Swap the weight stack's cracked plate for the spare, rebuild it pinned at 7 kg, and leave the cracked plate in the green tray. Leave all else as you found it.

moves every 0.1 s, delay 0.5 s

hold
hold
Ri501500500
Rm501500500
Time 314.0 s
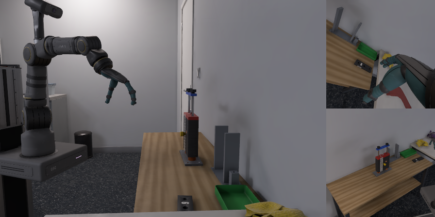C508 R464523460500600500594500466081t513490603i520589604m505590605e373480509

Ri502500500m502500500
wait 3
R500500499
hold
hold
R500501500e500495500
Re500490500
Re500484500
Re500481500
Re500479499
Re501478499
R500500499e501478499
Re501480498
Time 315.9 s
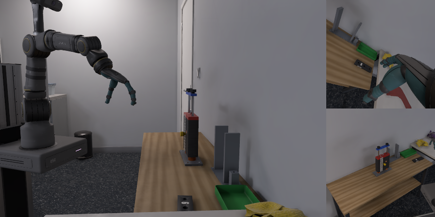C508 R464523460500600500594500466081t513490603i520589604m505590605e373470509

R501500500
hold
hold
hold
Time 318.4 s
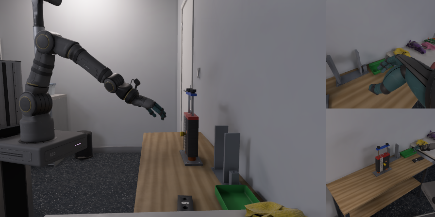C508 R497542497557572540557500418044t513511604i520567605m505568605e388468509

R482530512506522497500
R478529510504522497500
R474527508502523496500
R469525505500523496500
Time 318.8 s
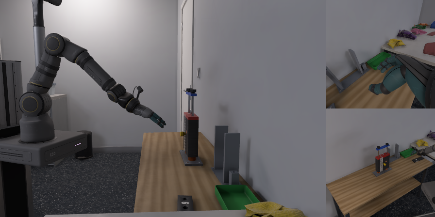C508 R496553504571563532533511406044t513511604i520567605m505568605e393470515

R465522503497522496500
R461517501495521495500
R459513499493521494500
R459508497491520494500
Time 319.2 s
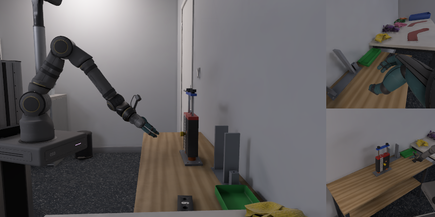C508 R489562507579559517511514402044t513511604i520567605m505568605e398473518

R461505496490518494500
R468504497491514495500
R476502497493510496500
R487501498496506498500
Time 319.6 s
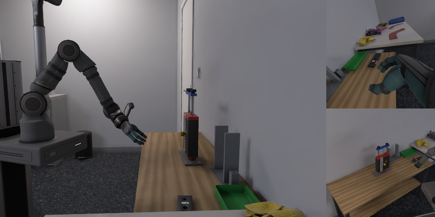C508 R474568506584553490482509402044t513511604i520567605m505568605e401476524

hold
R499500499
hold
hold
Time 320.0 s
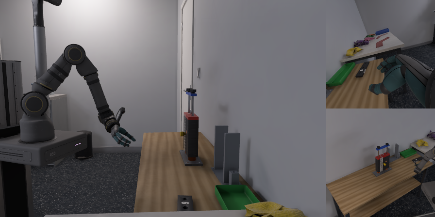C508 R464569505584547472468501405044t513511604i520567605m505568605e404479529

hold
hold
hold
R500500498
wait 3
B501500501
B506504507
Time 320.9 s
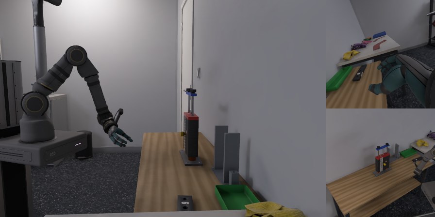C508 R463570505584546469466500406044t513511604i520567605m505568605e405479529

R501499499 B515511517
B526519530
R503501500500500500500 B536526541
B544532549
B548536555
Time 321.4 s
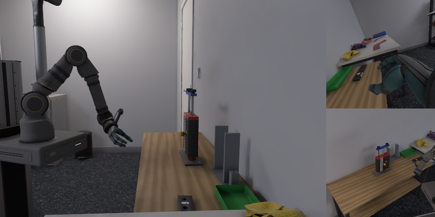C508 R463570505584546470466500406044t513511604i520567605m505568605e406479530

B550538558
B550537558
B547535554
B541531547
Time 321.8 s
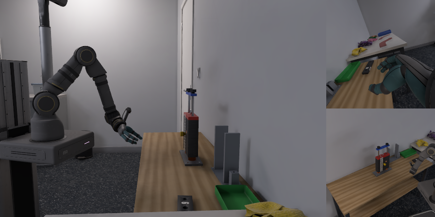C508 R482570524587545480477500403044t513511604i520567605m505568605e421479541

B533525538
B524517528
B513509515
hold
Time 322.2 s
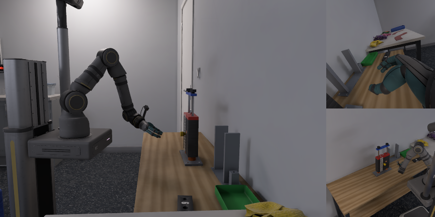C508 R502570551589545493492500400044t513511604i520567605m505568605e441479561

hold
hold
hold
hold
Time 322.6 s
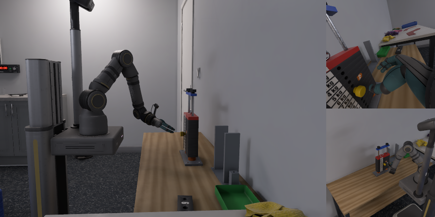C508 R514570571589546502503500400044t513511604i520567605m505568605e450479573

R508506503
R516512507500499500500
R523517510
R524518510500498500500t500503500i500497500m500497500
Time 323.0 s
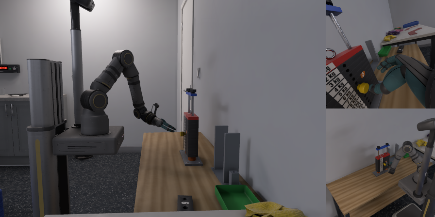C508 R513570571589545503503500400044t513511604i520567605m505568605e450479573

R522515506t500508500i500492500m500492500
R517511503t500512500i500488500m500488500
R511506500t500511500i500488500m500488500
Rt500510500m500489500
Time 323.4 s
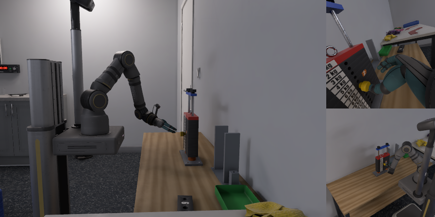C508 R517572573589545503503500400044t513511604i520567605m505568605e453483575

Rt500500501i500499500m500495500
Rt500504499i499496499m500499499
R501500500t501515495i499491497m500495497
Rt503525490i498487496m500490495
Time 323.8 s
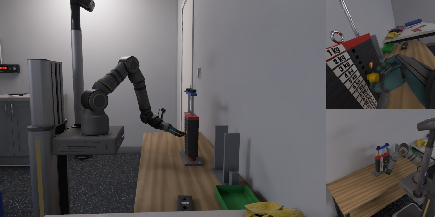C508 R524577576589545504505500400023t513521604i520557606m505557605e457488577

Rt503526489i498486495m499489494
Rt503526490i498484495m499487495
hold
Rm500488495
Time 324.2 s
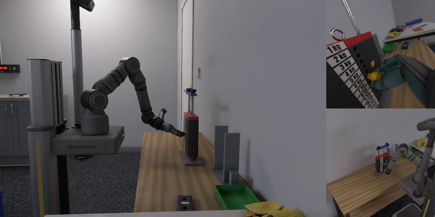C508 R524578576589545504505500400020t512522605i520555606m505554605e458488577

hold
hold
R493500499
R485500499
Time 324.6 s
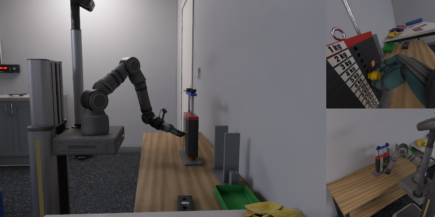C508 R524578576589545504505500400018t513524604i521555606m505553605e458488577

R475500498
R470500498
R465499498
R462500499
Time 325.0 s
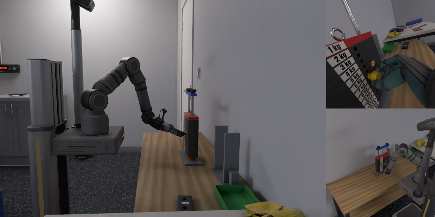C508 R524578576589545504505500400017t513523604i521554606m506553605e457488577

R467503506500500501500
R475507516
R485512532500500503500t504527490
R491517546500500503500
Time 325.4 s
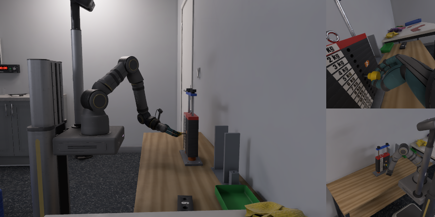C508 R516578575589545504505500400017t513523604i521554606m506553605e454486578

R493520555500500504500
R494522558500500504500
R494522559500500504500
R494522559500500504500
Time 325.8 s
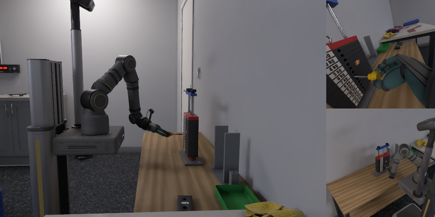C508 R505579579589546504505500400017t512523604i521554606m506553605e452487581

R493521559500500504500
R494522557501499504500
R495525547501499503500
R496529536501499502500
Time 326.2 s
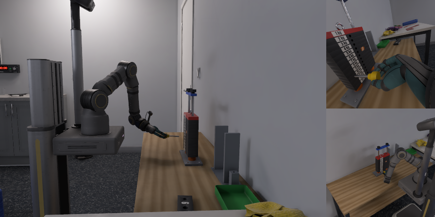C508 R502587600586550503504500400017t513523604i521554606m506553605e453497590

R498531520t505527489i496485494
R500529509t504521493i497488496m499491496
R501523501t501507498i499496499m500497499
R501516499t499500500i501500500m500501500
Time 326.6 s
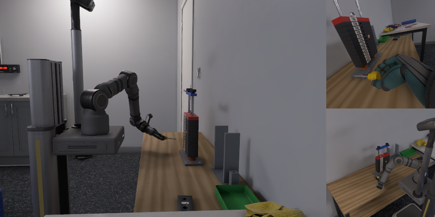C508 R500594619584554503504500400017t513523604i521554606m506553605e452511598

R500508499t499499500i501501500m500502500
Rt499499500i501502500m500502500
Rt500498500i500502500m500502500
Rt500495500i500506500m500506500
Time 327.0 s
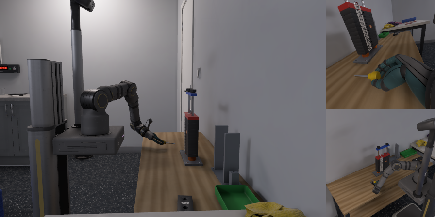C508 R499605626584555503504500400018t514523604i520554606m505553605e451522601

Rt500491500i499510500m500513500
Ri499510499m500515499
Rm499513499
Rm500504500
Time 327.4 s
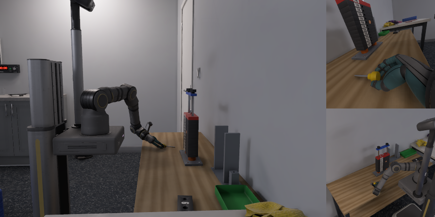C508 R499608626584555504505500400023t513520605i522556606m506555605e451524601

Rm500498501
Ri499500500m500496501
hold
Rm500498500
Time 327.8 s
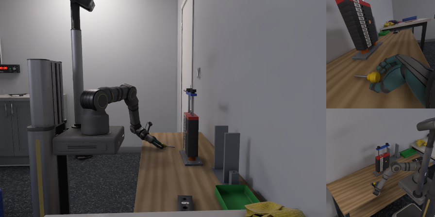C508 R499608626583555504505500400042t513513605i521566605m506569605e451524601

R501496499m500498500
R501486499
R502476499m499500500
R504469498499498501500m500501500
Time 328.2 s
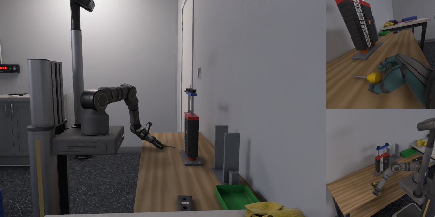C508 R499608626584555504505500400045t513511605i520568605m506569605e451524601

R510467496499494501500t500498500i500502500m500503500
R521470492498488500500
R529473489498484500500t500497500i500502500m500502500
R532477488498480501500
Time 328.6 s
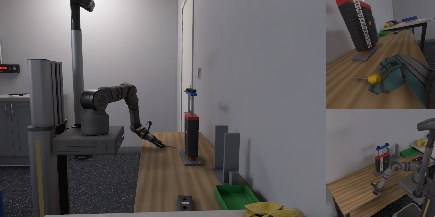C508 R499604626583555504505500400044t513511605i520568605m505567605e451520601

R530478488498478503500m500501500
R527480489498477504500
R522481492499477504500
R518482495500478505500
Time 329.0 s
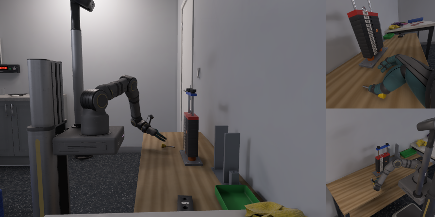C508 R505594624582555513517498401048t512509605i520570605m505570605e453509597

R513481499501478506500
R510480502502478506500
R507478505503478506500
R506476508504478506500
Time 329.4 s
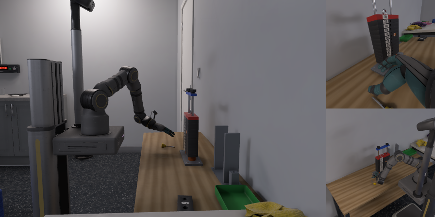C508 R515587621574559533543498410050t512508605i520570605m505571605e454496589

R505473511505478506500
R504469514505478506500
R504463516505478505500
R504457517505477504500
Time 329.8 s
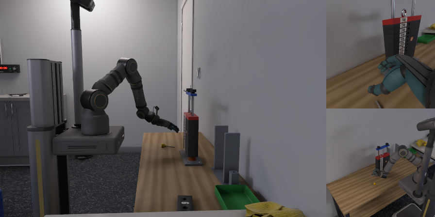C508 R518580623558563552565503424050t512508605i520570605m505571605e453486580

R505451516504477504500
R506444514502477503500
R507439511499479502500
R508436507497481500500
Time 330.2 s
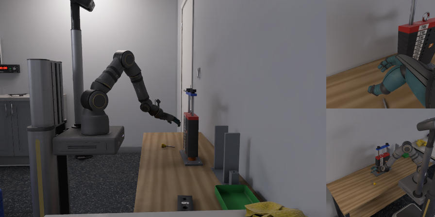C508 R519570628537563569582512445050t512508605i520570605m505571605e450478570

R509434503496483499500
R510432497493485498500
R511433489490489498500
R513435479487493497500
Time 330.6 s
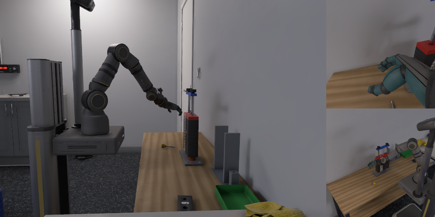C508 R520551634515562577594516469050t512508605i520570605m505571605e444471561

R515440471484497497500
R515444464482500497500
R515451460480503497500
R515460457478505498500
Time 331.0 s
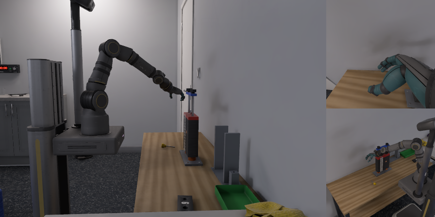C508 R523528634501568574598513486050t512508605i520570605m505571605e434468562

R514470456478507499500
R513482458478508501500
R512492460478508502500
R511501463478507504500
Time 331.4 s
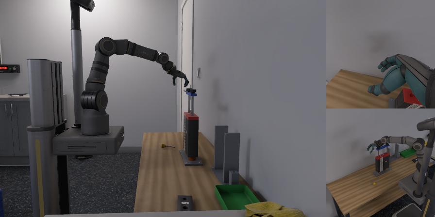C508 R528509622503581558599507486050t512508605i520570605m505571605e431467559

R510506466478507505500
R508510469479507505500
R507512472481507505500
R505511478485505504500
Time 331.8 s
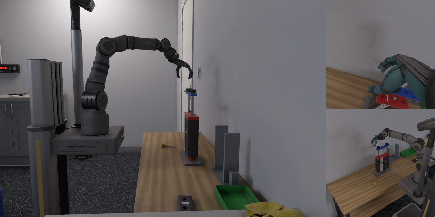C508 R532501607507594534597502477050t512508605i520570605m505571605e432468561

R504508485490503503500
R502504492
R501502496498501501500
hold
